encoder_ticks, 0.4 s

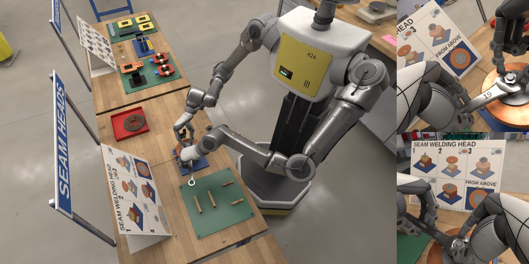R joints 3 32 -21 123 17 -63 69, 572 -223 139, 20 55 -81, 94 -34 0, 10, tips 16 32 134, 17 69 135, 7 47 80, -11 43 72. L joints 52 13 -64 88 30 -64 46, 627 -139 124, -5 -7 -100, -81 59 0, 15, tips 16 -35 134, 25 -66 135, 6 -66 135, -11 -66 131. Torso joints 858. Base. Camera 927 370 1121, -35 -49 -80, -75 65 -7
2087,2407,1812,3446,2247,1329,2836,10,16,32,134,17,69,135,7,47,80,-11,43,72,2635,2198,1317,3054,2388,1321,2571,15,16,-35,134,25,-66,135,6,-66,135,-11,-66,131,858,0,0,2048

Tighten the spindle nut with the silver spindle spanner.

2085,2426,1828,3474,2265,1310,2838,13,15,30,134,17,71,135,6,47,80,-11,43,72,2633,2207,1320,3062,2391,1320,2568,0,17,-52,129,24,-57,132,6,-62,133,-11,-63,130,858,0,0,2048
